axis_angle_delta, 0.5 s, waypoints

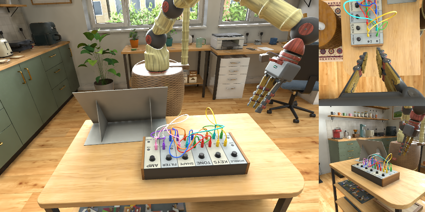R 616 375 236, 0 -34 -94, -100 0 0, 26. Base. Camera 1210 -8 576, -88 1 -48, 3 100 -4

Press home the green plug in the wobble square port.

position: -3.1 -7.1 -9.8; rotation: -1.00 -0.01 -0.01 17.9
base: 0.0 0.0 0.0
